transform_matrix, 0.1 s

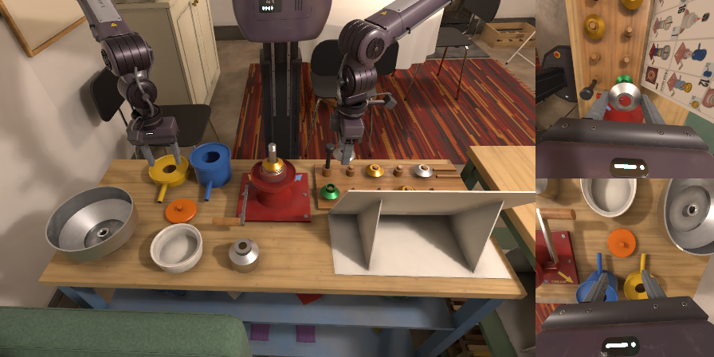R 462 -335 169, 0 0 -100, 6 -100 0, 60. L 461 147 173, 0 1 -100, 100 -5 0, 57. Base. Camera 1072 -38 691, -71 -2 -70, 1 100 -4
right matrix: 0.998 0.058 -0.004 0.462 0.058 -0.998 0.004 -0.335 -0.004 -0.004 -1.000 0.169; gripper: 0.060
left matrix: 0.050 0.999 -0.001 0.461 0.999 -0.050 0.006 0.147 0.005 -0.002 -1.000 0.173; gripper: 0.057
base: 0.000 0.000 0.000

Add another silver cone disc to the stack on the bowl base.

right matrix: 0.998 0.058 -0.004 0.462 0.058 -0.998 0.005 -0.335 -0.004 -0.005 -1.000 0.168
left matrix: 0.050 0.999 -0.003 0.457 0.999 -0.050 0.002 0.086 0.002 -0.003 -1.000 0.193; gripper: 0.054
